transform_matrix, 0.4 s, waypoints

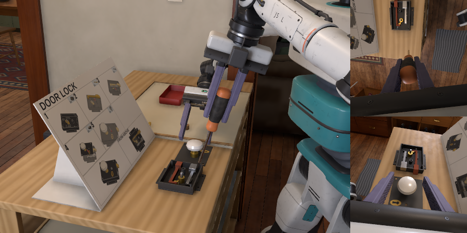R 397 -147 67, 37 71 -59, 89 -46 0, 72. L 425 131 266, 23 -7 -97, -93 29 -24, 29. Base. Camera 673 896 610, -18 -90 -40, -98 19 2
right matrix: 0.269 0.890 0.368 0.397 0.531 -0.456 0.715 -0.147 0.804 0.003 -0.595 0.067; gripper: 0.072
left matrix: -0.294 -0.927 0.234 0.425 -0.956 0.286 -0.068 0.131 -0.004 -0.244 -0.970 0.266; gripper: 0.029
base: 0.000 0.000 0.000

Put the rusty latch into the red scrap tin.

right matrix: 0.387 0.890 0.243 0.417 0.748 -0.457 0.481 -0.137 0.539 -0.004 -0.843 0.088; gripper: 0.032
left matrix: -0.294 -0.927 0.235 0.425 -0.956 0.286 -0.069 0.131 -0.003 -0.245 -0.970 0.266; gripper: 0.001
